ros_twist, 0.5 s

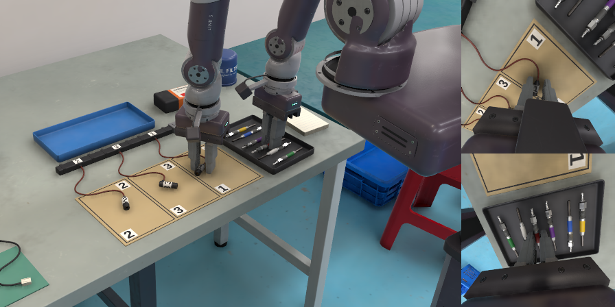R 375 93 17, -2 7 -100, 99 15 -1, 13. L 370 267 17, 5 -6 -100, -78 -62 0, 22. Camera -489 781 686, 70 -47 -54, -54 -84 4

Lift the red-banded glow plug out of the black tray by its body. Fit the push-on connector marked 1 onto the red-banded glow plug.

right_twist: {linear: {x: 0.000, y: 0.000, z: -0.002}, angular: {x: 0.00, y: 0.00, z: 0.00}}
right_gripper: {position: 0.000}
left_twist: {linear: {x: 0.000, y: -0.001, z: -0.002}, angular: {x: 0.01, y: 0.01, z: -0.02}}
left_gripper: {position: 0.000}
